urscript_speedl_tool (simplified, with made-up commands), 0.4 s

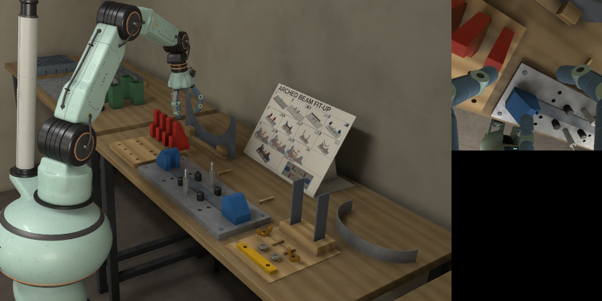R -126 653 1856, 13 99 -1, 57 -8 -82, 73, tips 0 -44 147, 39 22 147, -39 22 146. Base. Camera 1706, 1 40 92, 100 -4 0

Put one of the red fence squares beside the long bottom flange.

speedl(in_tool([-0.004, -0.024, 0.009, 0.19, 0.08, -1.10]), a=5)
rq_move(181)
set_thumb([0.000, 0.005, -0.003])
set_index([-0.007, -0.004, -0.003])
set_middle([0.007, -0.004, -0.003])
set_base([0.001, 0.000, 0.000])
